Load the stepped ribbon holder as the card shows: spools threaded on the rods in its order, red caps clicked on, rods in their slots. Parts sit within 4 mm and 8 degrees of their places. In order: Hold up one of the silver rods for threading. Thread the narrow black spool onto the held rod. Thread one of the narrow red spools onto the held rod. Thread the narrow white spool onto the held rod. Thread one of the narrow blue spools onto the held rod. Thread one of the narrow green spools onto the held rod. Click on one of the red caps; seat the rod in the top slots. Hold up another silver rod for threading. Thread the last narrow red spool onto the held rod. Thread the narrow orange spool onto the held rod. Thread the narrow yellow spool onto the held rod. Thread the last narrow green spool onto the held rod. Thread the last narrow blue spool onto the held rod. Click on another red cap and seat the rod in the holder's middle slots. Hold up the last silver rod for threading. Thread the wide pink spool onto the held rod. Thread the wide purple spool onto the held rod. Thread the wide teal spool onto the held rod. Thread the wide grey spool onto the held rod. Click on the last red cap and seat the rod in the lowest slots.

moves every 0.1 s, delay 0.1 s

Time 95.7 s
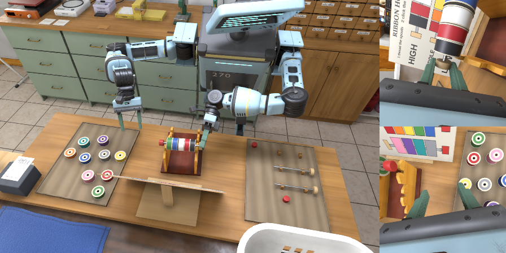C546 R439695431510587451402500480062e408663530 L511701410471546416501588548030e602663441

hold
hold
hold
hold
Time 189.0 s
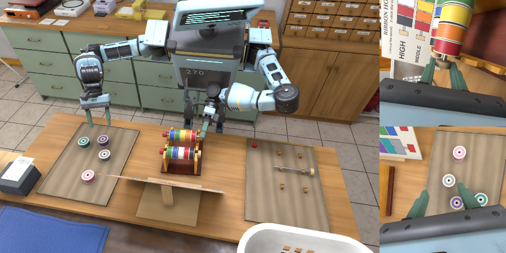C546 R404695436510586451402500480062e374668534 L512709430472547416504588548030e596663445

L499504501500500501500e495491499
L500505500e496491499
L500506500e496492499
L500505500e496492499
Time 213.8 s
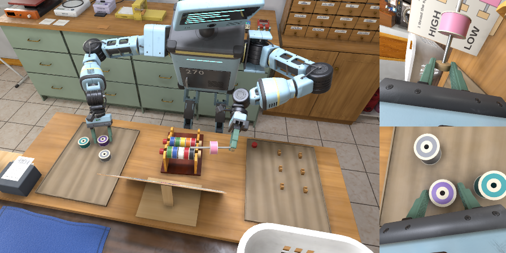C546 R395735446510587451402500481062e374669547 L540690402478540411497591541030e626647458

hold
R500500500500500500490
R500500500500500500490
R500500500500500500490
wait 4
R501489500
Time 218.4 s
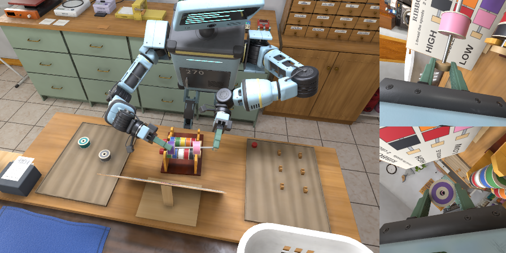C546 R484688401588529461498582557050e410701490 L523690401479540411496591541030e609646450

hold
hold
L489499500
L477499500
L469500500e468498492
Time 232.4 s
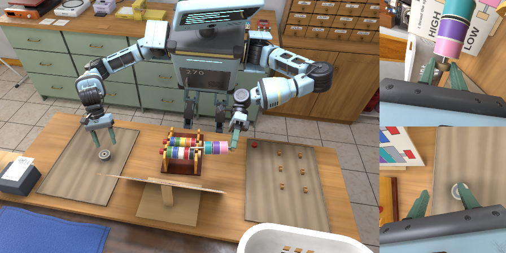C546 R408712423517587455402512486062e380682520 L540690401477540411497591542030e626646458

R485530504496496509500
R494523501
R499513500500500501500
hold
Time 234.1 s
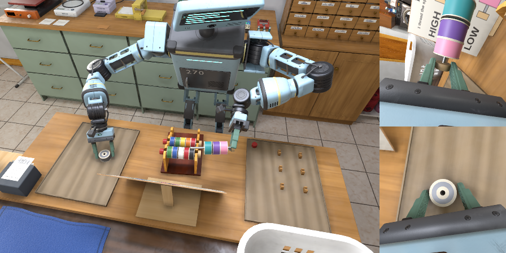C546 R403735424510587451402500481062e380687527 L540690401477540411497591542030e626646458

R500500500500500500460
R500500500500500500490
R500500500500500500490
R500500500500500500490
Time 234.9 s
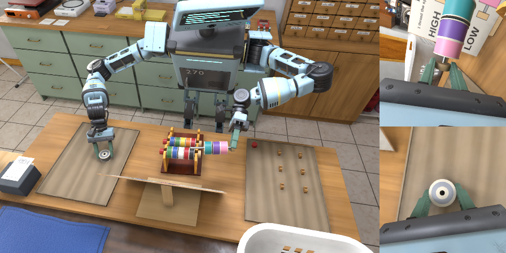C546 R403735424510587451402500481051e380687527 L540690401477540411497591542030e626646458

R501488500
R503476499501501498500
R512468496503503492500
R525467493506506486500
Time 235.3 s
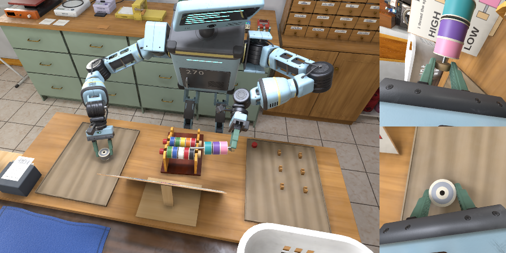C546 R403730424510587451402501481051e380685526 L540690401477540411497591542030e626646458

R536472490509508480500
R543478487510510476500
R546480486511511474500
R547480486511511473500
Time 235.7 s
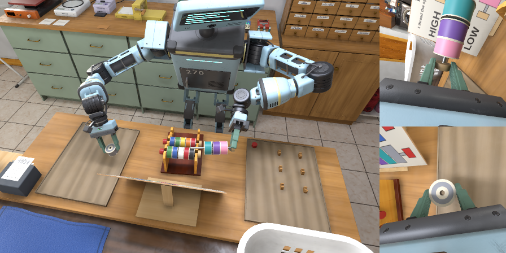C546 R418717420529587460405530494051e383687516 L540690401477540411497591542030e626646458

R546479486511511473500
R546479485510511474500
R546478485510511474500
R546479485511511473500
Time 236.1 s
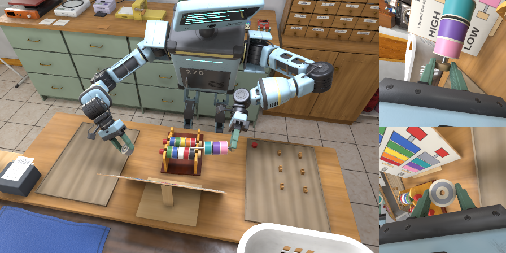C546 R435709415553578467421560515051e391690504 L540690401477540411497591542030e626646458

R545478484511511473500
R544477484510511474500 L499500500
R544477484510511474500 L491499500
R543478484510510474500 L482499501
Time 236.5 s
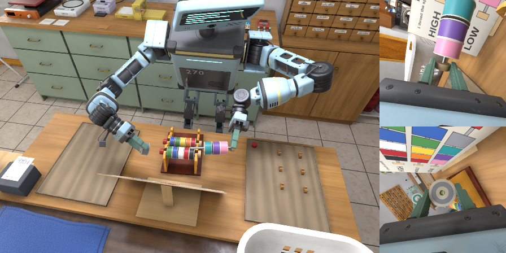C546 R458698407577555468459582540051e399695496 L540690401477540411497591542030e626646458

R543481486509509477500 L477499501
R541483488507508481500 L478499500
R535489493504505489500 L481499500499501501500e480497492
R525496498502502496500 L485500500e484497494
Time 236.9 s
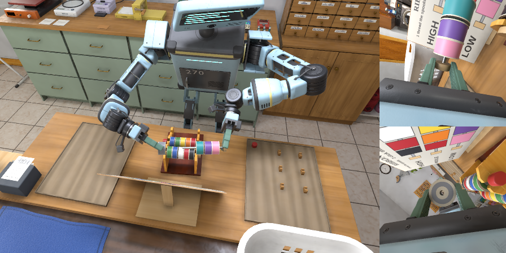C546 R477689402587532463494583556051e408701491 L531690401477540411497591542030e618646453

R513499501500501499500 L491499500e491500496
hold
R500501500
hold
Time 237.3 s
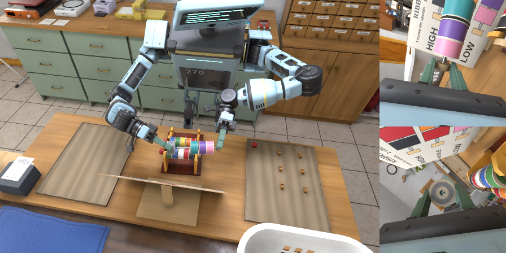C546 R484688401588529461499582557051e411702490 L527690401477539411496591541030e614645452

hold
L498500500
L497499500
L496499500
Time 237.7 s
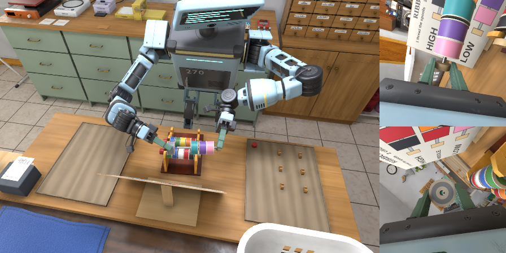C546 R484689401588529461499582557051e411702490 L527690401476539411496591541030e614645452

L495499500
L495500500
L495500500
L494499500
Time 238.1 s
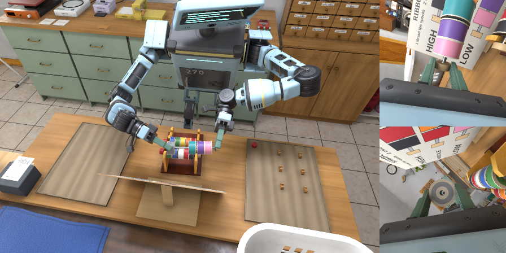C546 R484689401587529461499582557051e411702490 L525690401476539411497591541030e612646451

L494499500
hold
L499500500
hold
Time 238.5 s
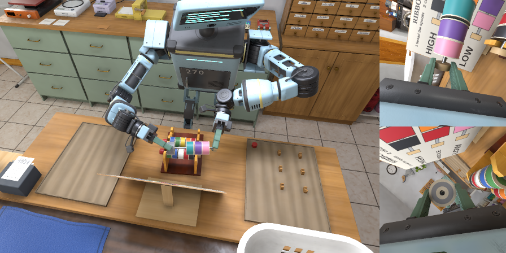C546 R484688401587529461499582557051e411702490 L523690401476539411496591541030e610646450

hold
L489499500
L478499500
L475500500
L478500500e477497494
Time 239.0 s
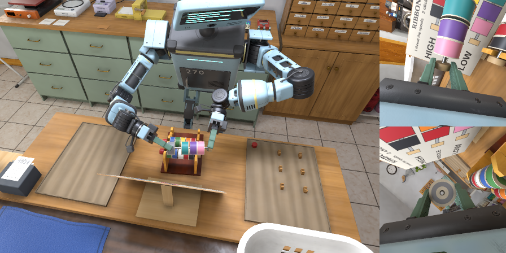C546 R484689401587529461499582557051e411702490 L517690401476539411497591541030e605646448

L488500500e487497498
hold
hold
L500500501
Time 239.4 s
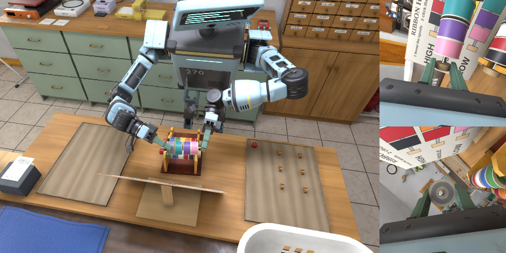C546 R484688401587529461499582557051e411702490 L512690401476539411496591541030e599645447

R500500500500500500511
hold
hold
hold
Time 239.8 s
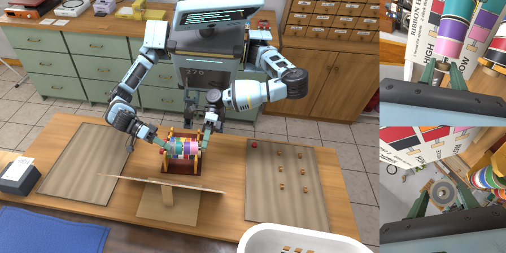C546 R484688401587529461499582557062e411702490 L512690401476539411497591541030e599645447

hold
hold
R490496505 L511500500
R479493512499499502482 L523500500
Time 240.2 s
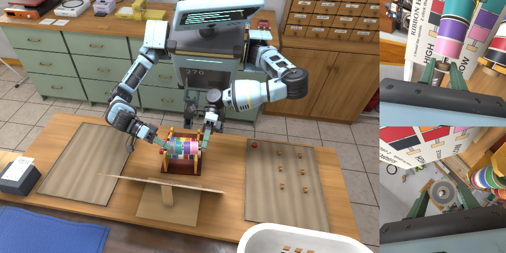C546 R484688401588529461498582557062e411702490 L512690401476539411497591541030e599645447

R477493519496496509500 L534499500
R481495524493493517500 L539499501
R489498525491490523500 L541500500e541500516
R496502524490489526500 L539500500e538499517
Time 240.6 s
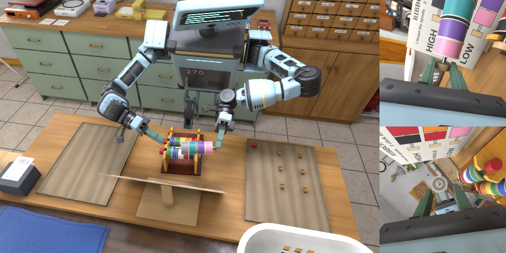C546 R475686408585538464485584552044e403698494 L525690401476539411497591541030e613646451

R498504522489488527500e493487500 L531500500e530500516
R498506522489488527500e491483498 L522501501
R498508522489489527500 L511500500
R497510522489489527500
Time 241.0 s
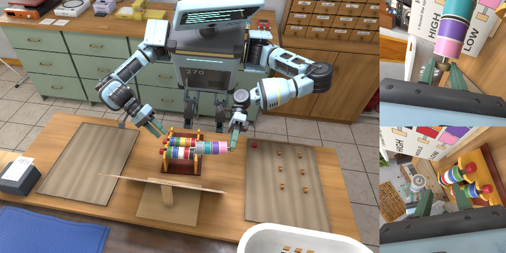C546 R473688420568566468440575528044e399690494 L540690401476539411497591541030e626646458

R497514521489488527500 L500499500500500501500
R497516520489489527500
R497517521489489527500
R497518521489489527500
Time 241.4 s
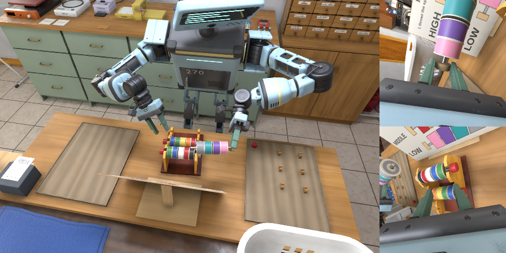C546 R471695429542583463412547504044e395684494 L540690401476539411496591541030e627646459

R497519520490489526500
R497518518490490524500
R497515514492492520500
R498510510495494514500
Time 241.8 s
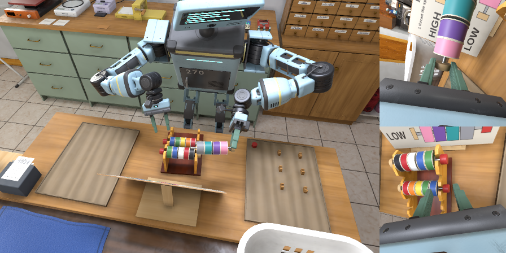C546 R470703437517587454402510484044e395682494 L540690401476539411496591541030e627646459

R500505506497497507500
R500502502499499502500
hold
hold
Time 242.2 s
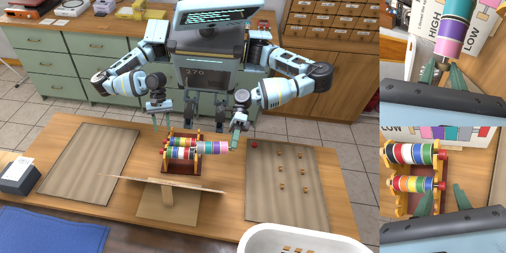C546 R469705439510586451402500480044e396682494 L540690401476539411496591541030e627646459

hold
B500502500
B499504500
B498507500
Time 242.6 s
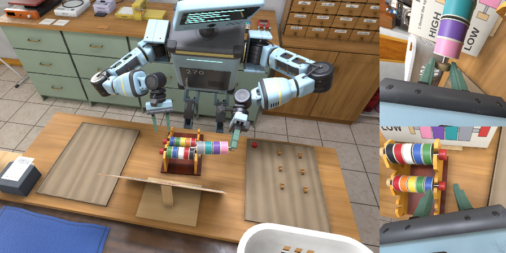C546 R470705439510586451402500480044e396682494 L540690401476539411496591541030e627646459

B497511500
B496514500
B495517500
B494519500
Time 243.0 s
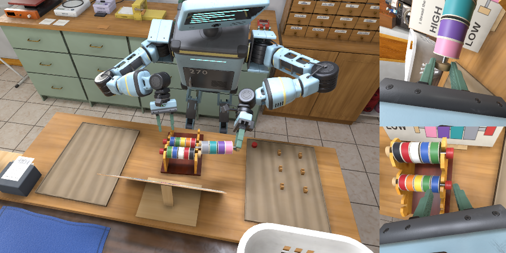C546 R475705440510587451402500480044e400682494 L546690402476539411496591541030e632646459

B493522501
B493524501
B493527500
B492529500
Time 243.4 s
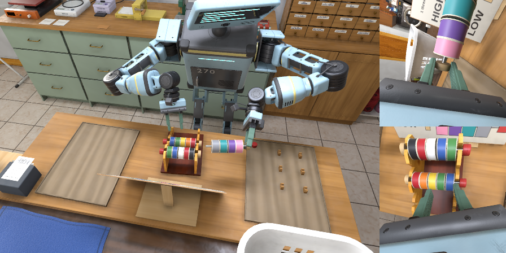C546 R486705441511587451402500480044e410682495 L556690404476539411496591541030e642646461

B491531500
B490533500
B490534500
B490535501
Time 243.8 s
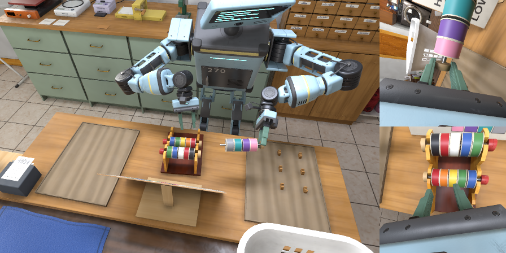C546 R500705443511587451402500480044e424682497 L571690405476539411496591541030e655646463

B490537501
B489538500
B489539500
B489539501
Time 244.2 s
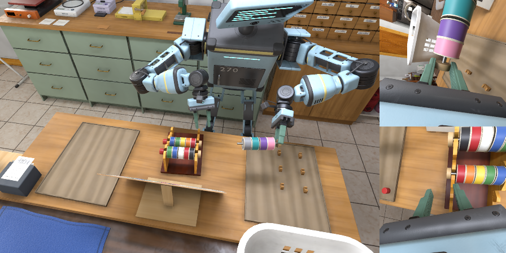C546 R517705445511587451402500480044e441682499 L588690408476539411496591541030e672646465

B489539501
B488539500
B488539500
B489538500
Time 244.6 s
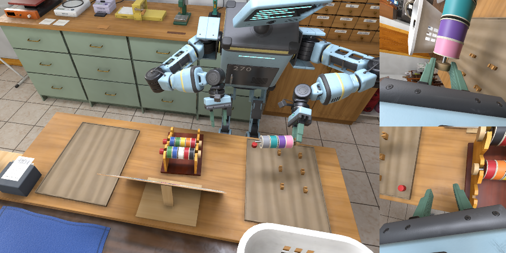C546 R535705448511587451402500480044e458682502 L606690410476539411496591541030e690646468

B490537501
B490536501
B490535500
B490534500
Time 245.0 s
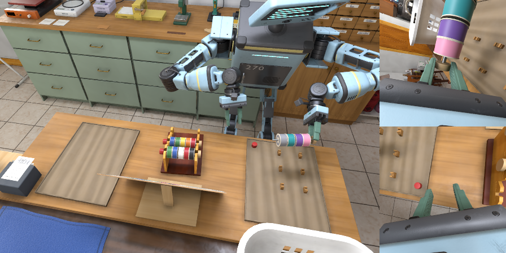C546 R552705450511587451402500479044e476682504 L623690412477539411496591541030e707646470

B491532500
B491530501
B492528500
B493525500
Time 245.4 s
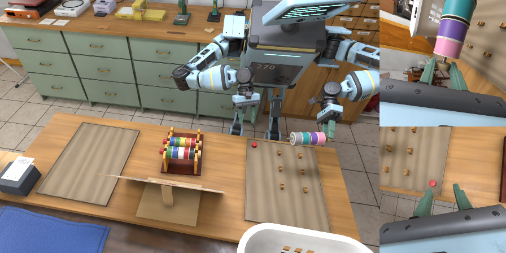C546 R566705452511587451402500479044e490682506 L637690414477539411496591541030e722646472

B493523500
B494520501
B495518500
B496515500
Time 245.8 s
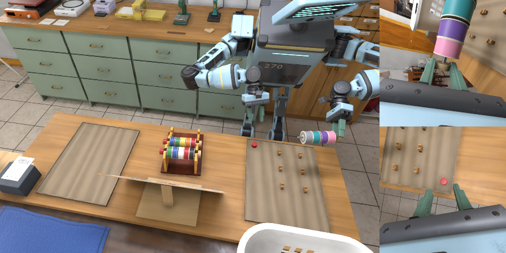C546 R575705453511587451402500479044e501682507 L646690416477539411496591541030e733646474

B497512500
B497509500
B498506500
hold
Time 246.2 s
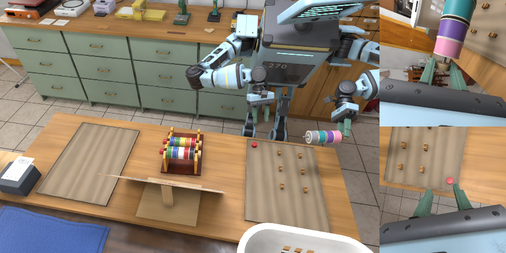C546 R581705454511587451402500479044e507682508 L652690417477539411496591541030e738646475

hold
hold
hold
hold
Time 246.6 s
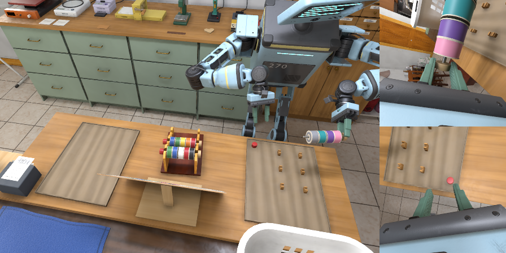C546 R581705454511587451402500479044e507682508 L652690417477539411496591541030e739646475

R499507495
R496515489
R494522484500501500500
R494527482
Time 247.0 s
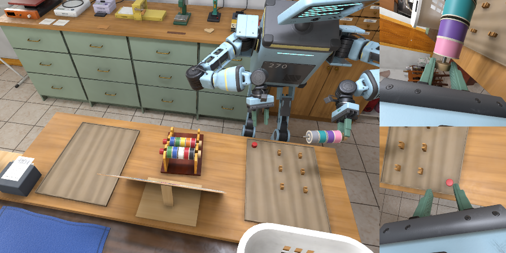C546 R581709451511587451402500479044e507683509 L652690417477539411496591541030e739646475

R495530483
R496530486
R497524492
R499518497
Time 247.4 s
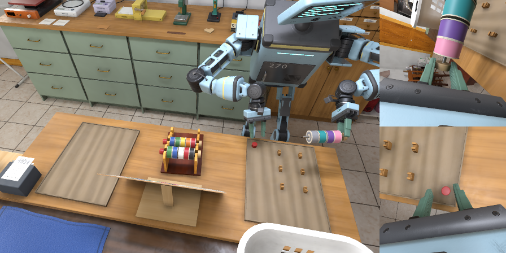C546 R579722444511587451402501480044e508689510 L652690417477539411496591541030e739646475

R500510499
R500503500
hold
hold
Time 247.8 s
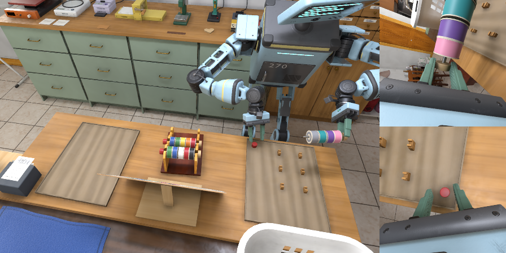C546 R579725443511587451402501480044e508691512 L652690417477539411496591541030e739646475

R500511500
R500522500
R500525501
R500521501
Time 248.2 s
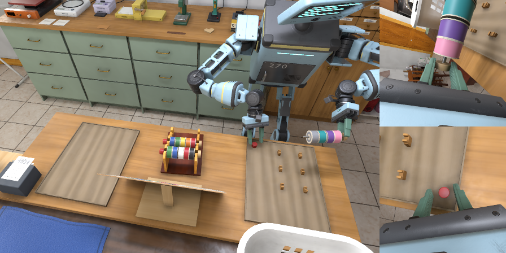C546 R579731443511587451402501480044e508693513 L652690417477539411496591541030e739646475

R500512500e500502501
hold
hold
hold
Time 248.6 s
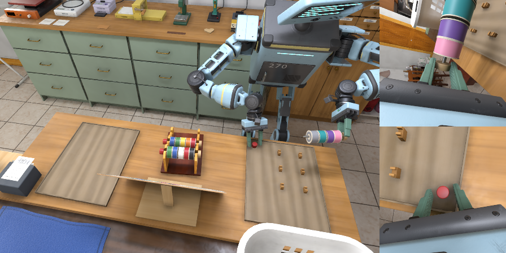C546 R579735444510586451402500480044e508695514 L652690417477539411496591541030e739647475

R500502500500500500460
R500502500500500500460
R501502500501500500460
R501502500501500500472
